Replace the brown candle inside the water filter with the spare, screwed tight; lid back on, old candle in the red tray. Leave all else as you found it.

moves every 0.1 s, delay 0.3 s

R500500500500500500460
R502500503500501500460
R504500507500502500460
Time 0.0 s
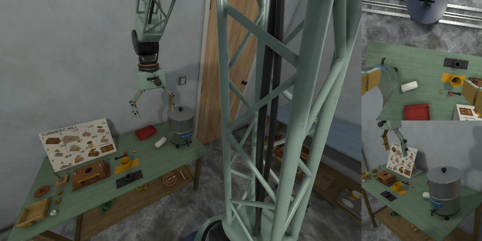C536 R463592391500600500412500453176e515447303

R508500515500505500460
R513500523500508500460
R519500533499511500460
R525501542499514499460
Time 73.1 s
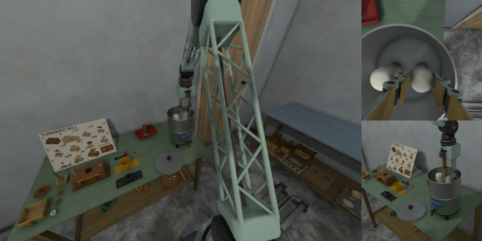C536 R507636463500600500594500535048e522481369

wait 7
R500500500500500500513
hold
hold
hold
hold
R500500500500493500500
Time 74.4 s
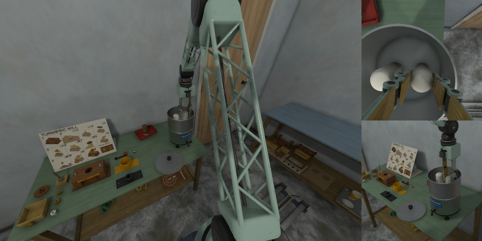C536 R507636463500600500594500535056e522481369

R500501500500483500500
R500501500500471500500
R500501500500462500500
R500500500500458500500
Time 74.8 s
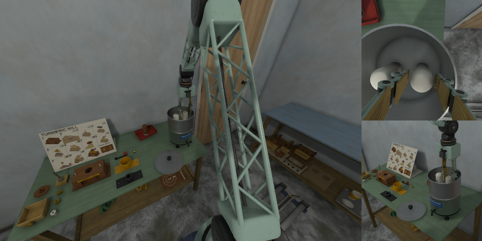C536 R507636463500600500591500542062e522481369

R500500500500457500500
R500500500500457500500
R500500500500456500500
R500500500500456500500
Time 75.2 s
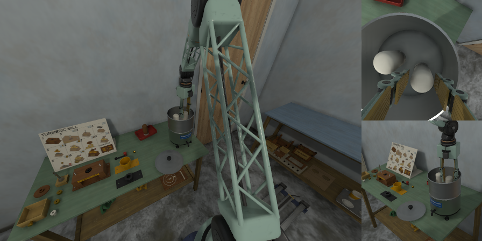C536 R507636463500600500550500586062e522481369

R500500500500456500500
R500500500500457500500
R500499500500457500500
R500499500500457500500
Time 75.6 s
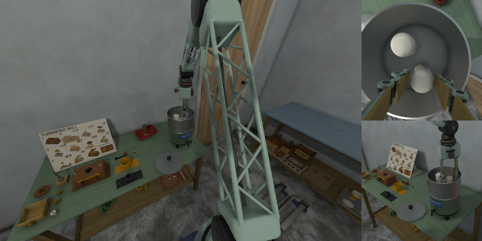C536 R507636463500600500490500599062e522481369

R500500500500456500500
R500501500500457500500
R500500500500457500500
R500499500500457500500
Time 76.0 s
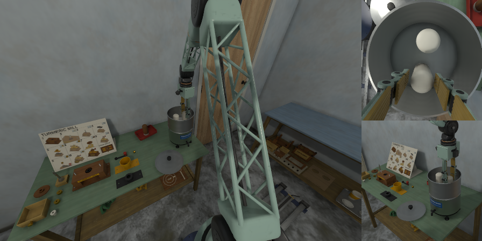C536 R507636463500600500439500580062e522481369

R500500500500457500500
R500500500500457500500
R500500500500456500500
R500499500500456500500
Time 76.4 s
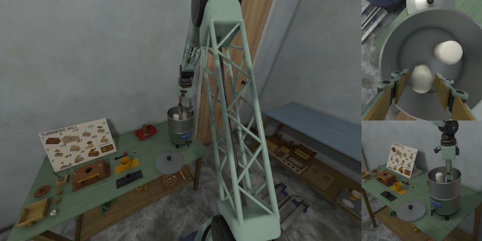C536 R507636463500600500404500529062e522481369

R500500500500457499500
R500500500500457500500
R500500500500457500500
R501500500500457500500
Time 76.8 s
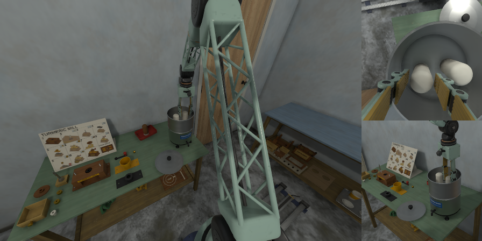C536 R507636463500600500405500467062e522481369

R500500500501456500500
R500500500501456500500
R500500500500457500500
R500500500500457500500
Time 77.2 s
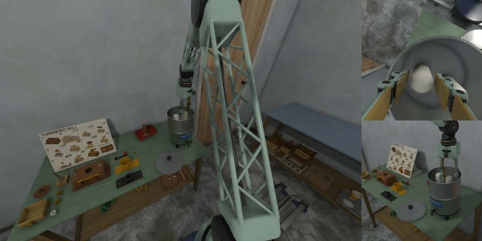C536 R507636463500600500442500418062e522481369

R500500500500457500500
R500499500500457500500
R500500500500456500500
R500500500500456500500
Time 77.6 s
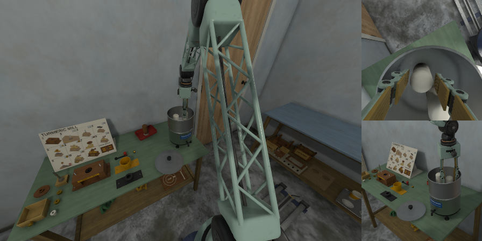C536 R507636463500600500501500400062e522481369

R500500500500457500500
R500500500500457500500
R500500500500457500500
R500500500500456500500
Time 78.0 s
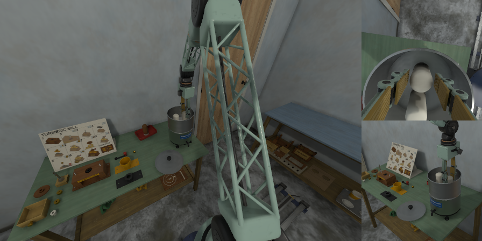C536 R507636463500600500560500420062e522481369

R500500500500461500500
R500500500500468500500
R500500499501479500500
R500500500501490500500
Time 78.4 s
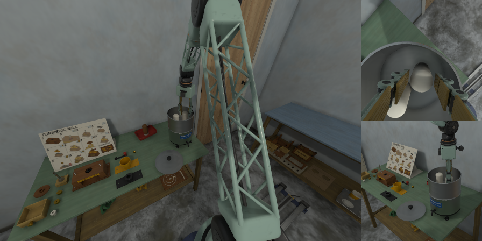C536 R507636463500600500595500470062e522481369

hold
hold
R500500500500500500476
hold
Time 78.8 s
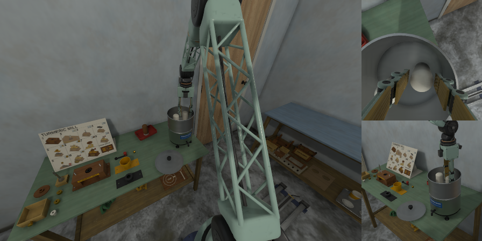C536 R507636463500600501600500495062e522481369

hold
hold
hold
hold
hold
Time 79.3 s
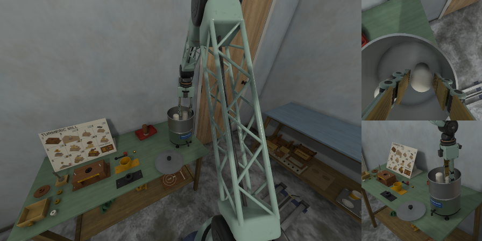C536 R507636463500600501600500495049e522481369

R500500500499507500500
R500500500499518500500
R500500500500529500500
R500500500500538500500
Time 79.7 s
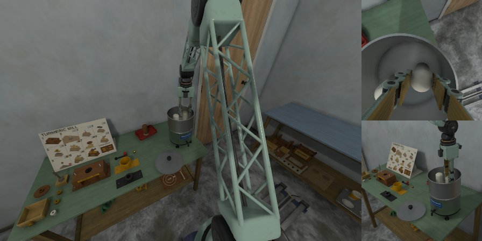C536 R507636463500600500600500492048e522481369

R500500500500542500500
R501500500500543500500
R501500500500543500500
R501500500500544500500
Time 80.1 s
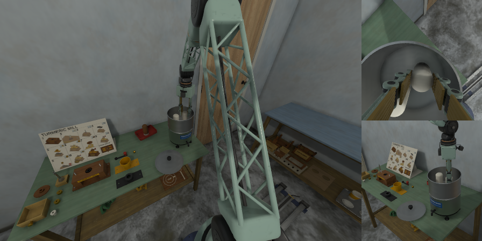C536 R507636463500600500584500445048e522481369

R501500499500543500500
R501500499500542500500
R501500499500542500500
R501500499500543500500
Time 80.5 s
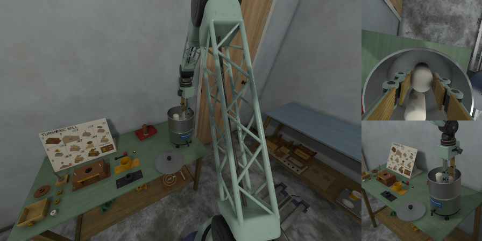C536 R507636463500600500536500407048e522481369

R501500499500543500500
R501500499500542500500
R501500499500542500500
R501500499500543500500
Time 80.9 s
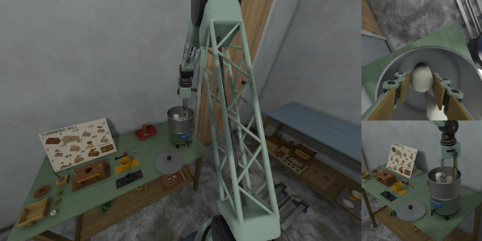C536 R507636463500600500476500403048e522481369

R501500498500543500500
R501500498500543500500
R501500498499543500500
R501500498499543500500
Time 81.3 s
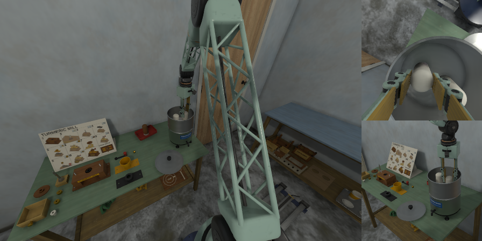C536 R507636463500600501420500440048e522481369

R501500498499543500500
R501500498499542500500
R500500498499542500500
R500500498499543500500
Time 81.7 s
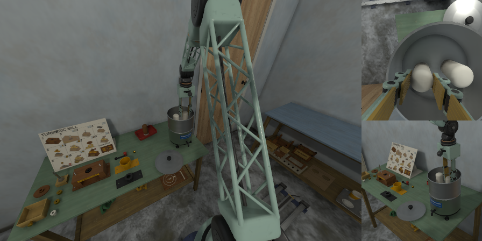C536 R507636463500600501400500498048e522481369

R500500498499543500500
R500500498499544501500
R500500498499544501500
R500500498500543501500
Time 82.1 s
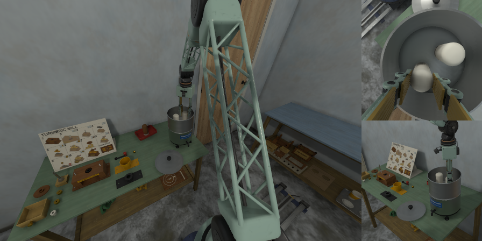C536 R507636463500600501413500550048e522481369

R500500498500543500500
R499500498500543500500
R499500499500544501500
R499500499500544501500
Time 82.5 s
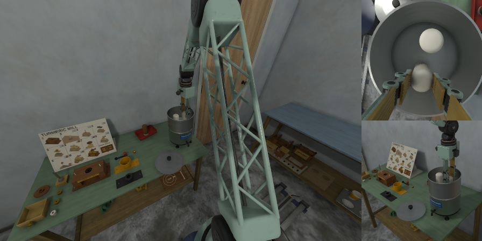C536 R507636463501600500459500591048e522481369

R500500499500543501500
R499500499500543500500
R499500499500543500500
R499500499500544500500
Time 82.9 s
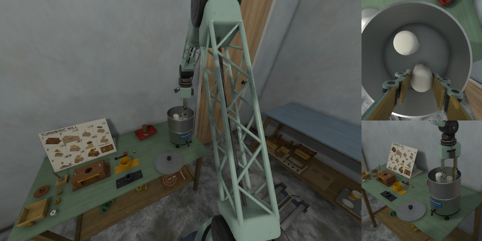C536 R507636463500600500520500598048e522481369

R500500499500544501500
R500500499500541500500
R500500500500535500500
R499500500500525500500
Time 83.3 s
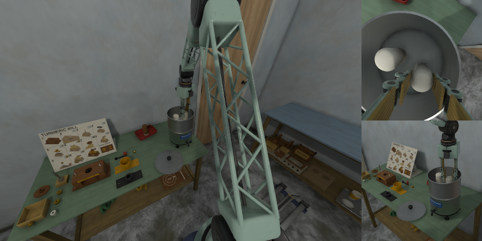C536 R507636463500600500574500567048e522481369

R500500500500513500500
hold
R500500500
R500500500500500500500
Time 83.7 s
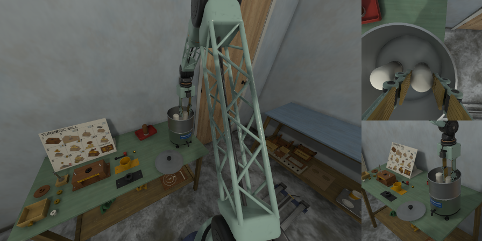C536 R507636463500600500593500536048e522481370

R500500500500500500513
hold
hold
hold
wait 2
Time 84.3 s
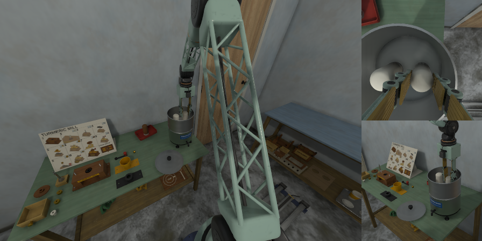C536 R507636463500600500594500535059e522481369

R500500500500496500500
R500500500500486500500
R500500500500475500500
R500500500500465500500
R500500500500459500500
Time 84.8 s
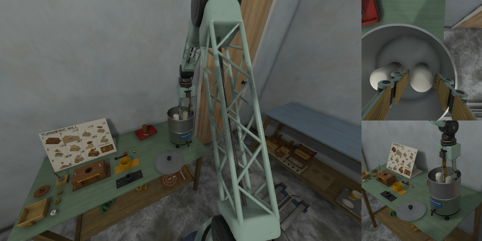C536 R507636463500600500592500539061e522481369

R500500500500457500500
R500500500500456500500
R500500500500457500500
R500500500500456500500
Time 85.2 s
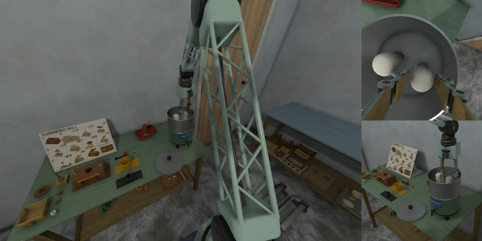C536 R507636463500600500561500579061e522481369

R500500500500457500500
R500500500500457500500
R500500500500457500500
R500500500500457500500
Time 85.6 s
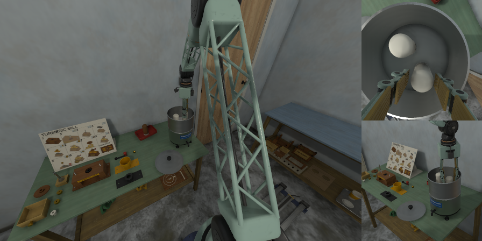C536 R507636463500600500502500600061e522481369

R500500500500457500500
R500500500500457500500
R500500500500456500500
R500500500500456500500
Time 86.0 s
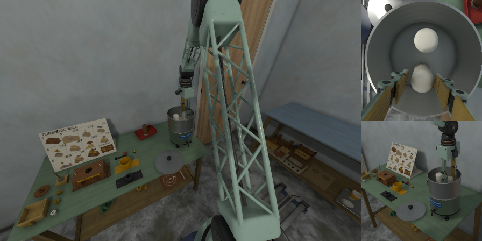C536 R507636463500600500444500583061e522481369

R500500500500456500500
R500500500500457500500
R500500500500457500500
R500500500500457500500
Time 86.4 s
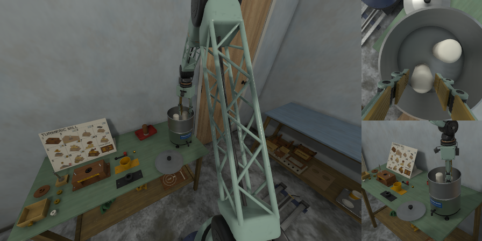C536 R507636463500600500406500534061e522481369

R500500500500456500500
R500500500500456500500
R500500500500457500500
R500500500500457500500
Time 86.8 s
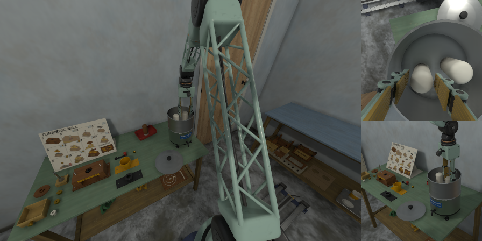C536 R507636463500600500404500473061e522481369

R500500500500457500500
R500500500500456500500
R500500500500457500500
R500500500500457500500
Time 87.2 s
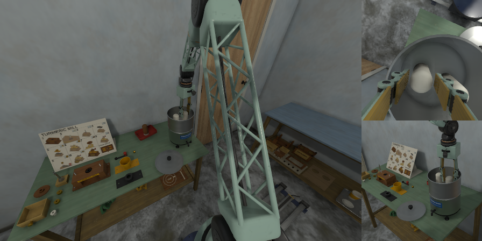C536 R507636463500600500445500417061e522481369

R500500500500457500500
R500500500500457500500
R500500500501457500500
R500500500501456500500
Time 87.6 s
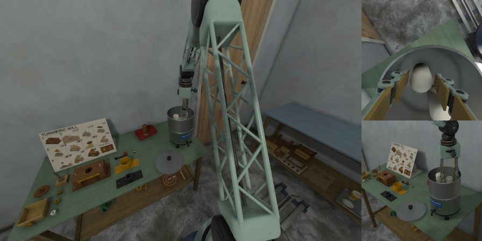C536 R507636463500600500496500400061e522481369

R500500500500456500500
R500500501500457500500
R500500500500457500500
R500500499500457500500
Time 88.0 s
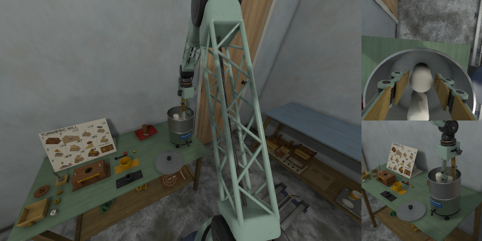C536 R507636463500600500562500422061e522481369

R500500500500459500500
R500500501500465500500
R500499500500475500500
R500500500500487500500
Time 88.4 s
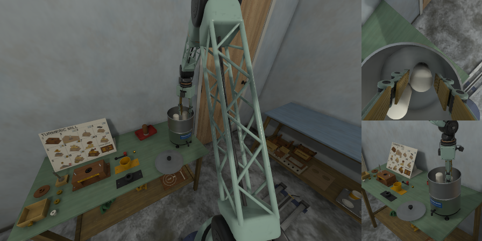C536 R507636463500600500594500465061e522481369

hold
hold
R500500500500501500476
hold
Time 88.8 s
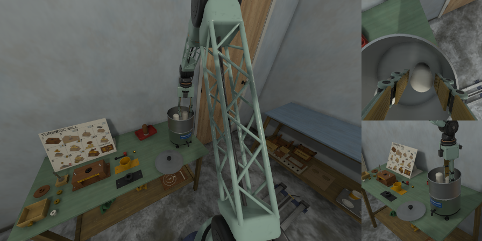C536 R507636463500600500600500495062e522481369

hold
hold
R500500500500501500500
R500500500500509500500
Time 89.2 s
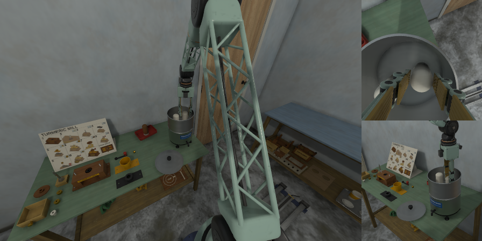C536 R507636463500600500600500494048e522481369

R500500500500520500500
R500500500500531500500
R500500500500538500500
R500500500500542500500
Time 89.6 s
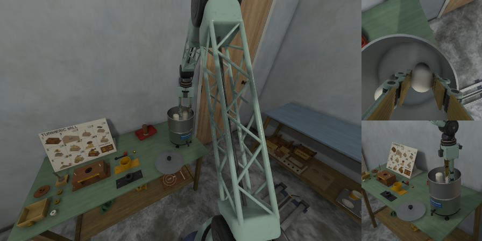C536 R507636463500600500599500486048e522481369

R500500500500543500500
R501500500500544500500
R501500500500543500500
R501500500500544500500
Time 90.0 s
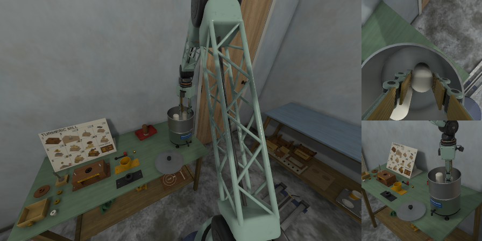C536 R507636463500600500572500430048e522481369

R501500499500543500500
R501500499500543500500
R501500499500544500500
R501500499500544500500
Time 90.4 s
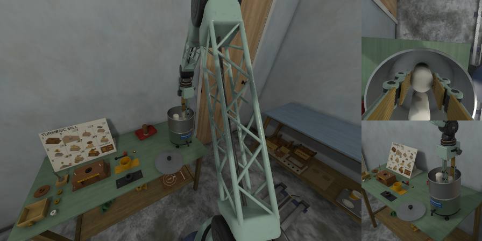C536 R507636463500600500525500403048e522481369

R501500499500544500500
R501500499500544500500
R501500499500543500500
R501500499500543500500
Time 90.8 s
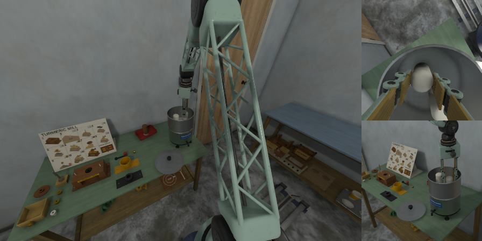C536 R507636463500600500464500407048e522481369

R501500499500543500500
R501500499499544500500
R501500499499544500500
R500500498499544500500
